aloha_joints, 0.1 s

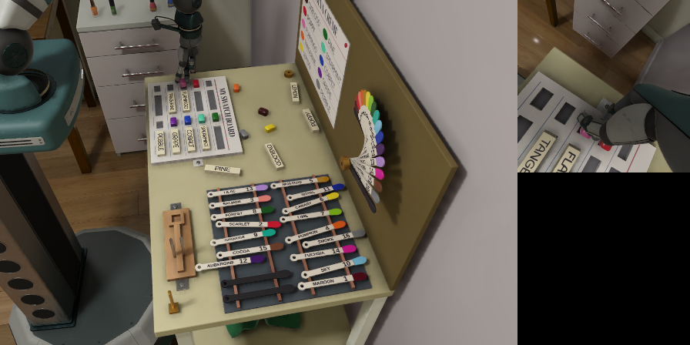R joints -45 48 103 29 -40, 381 307 828, -5 -60 -80, 6 80 -60, 0, tips 48 50 116, 20 44 119, 5 40 64. Torso joints 675. Base. Camera 444 -781 1633, 9 66 -75, 99 -12 2
[-0.786, 0.844, 1.801, 0.498, -0.707, 0.00, 0.048, 0.050, 0.116, 0.020, 0.044, 0.119, 0.005, 0.040, 0.064, 0.675, 0.000, 0.000, 0.000]

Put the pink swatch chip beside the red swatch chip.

[-0.783, 0.847, 1.801, 0.495, -0.710, 0.00, 0.042, 0.050, 0.117, 0.020, 0.045, 0.120, 0.005, 0.040, 0.064, 0.675, 0.000, 0.000, 0.000]
